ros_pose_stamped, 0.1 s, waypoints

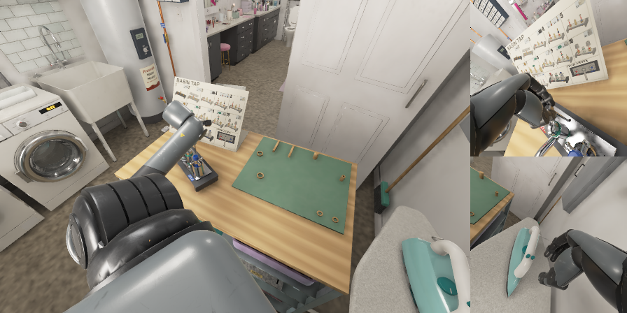R 527 -238 1108, 0 0 -100, 98 18 0, 34, tips 17 21 123, 26 72 125, 6 72 125, -15 72 121. L 316 653 1041, 2 2 -100, -47 -88 -3, 6, tips 17 -34 123, 24 -57 125, 6 -57 124, -14 -43 57. Base. Head 54 45. Camera 99 66 1546, 42 57 -71, 81 -59 0
right_pose: {position: {x: 0.5267, y: -0.2376, z: 1.1084}, orientation: {x: 0.640, y: 0.768, z: -0.002, w: 0.001}}
right_gripper: {position: 0.0341}
right_thumb: {thumb_x: 0.0166, thumb_y: 0.0215, thumb_z: 0.1234}
right_index: {index_x: 0.0258, index_y: 0.0721, index_z: 0.1248}
right_middle: {middle_x: 0.0056, middle_y: 0.0720, middle_z: 0.1245}
right_ring: {ring_x: -0.0149, ring_y: 0.0724, ring_z: 0.1210}
left_pose: {position: {x: 0.3164, y: 0.6535, z: 1.0410}, orientation: {x: -0.970, y: 0.244, z: -0.006, w: 0.014}}
left_gripper: {position: 0.0061}
left_thumb: {thumb_x: 0.0169, thumb_y: -0.0340, thumb_z: 0.1228}
left_index: {index_x: 0.0243, index_y: -0.0566, index_z: 0.1247}
left_middle: {middle_x: 0.0056, middle_y: -0.0566, middle_z: 0.1242}
left_ring: {ring_x: -0.0136, ring_y: -0.0431, ring_z: 0.0566}
base: {forward: 0.0000, left: 0.0000, turn_left: 0.000}
head: {pan: 0.938, tilt: 0.787}

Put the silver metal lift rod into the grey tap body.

right_pose: {position: {x: 0.5265, y: -0.2378, z: 1.1087}, orientation: {x: 0.640, y: 0.768, z: -0.003, w: -0.002}}
right_gripper: {position: 0.0354}
right_thumb: {thumb_x: 0.0167, thumb_y: 0.0222, thumb_z: 0.1237}
right_index: {index_x: 0.0259, index_y: 0.0725, index_z: 0.1248}
right_middle: {middle_x: 0.0056, middle_y: 0.0722, middle_z: 0.1241}
right_ring: {ring_x: -0.0150, ring_y: 0.0725, ring_z: 0.1210}
left_pose: {position: {x: 0.3170, y: 0.6521, z: 1.0364}, orientation: {x: -0.968, y: 0.248, z: -0.016, w: 0.025}}
left_gripper: {position: 0.0000}
left_thumb: {thumb_x: 0.0179, thumb_y: -0.0450, thumb_z: 0.1201}
left_index: {index_x: 0.0234, index_y: -0.0507, index_z: 0.1222}
left_middle: {middle_x: 0.0056, middle_y: -0.0522, middle_z: 0.1222}
left_ring: {ring_x: -0.0134, ring_y: -0.0425, ring_z: 0.0562}
base: {forward: 0.0000, left: 0.0000, turn_left: -0.001}
head: {pan: 0.940, tilt: 0.787}
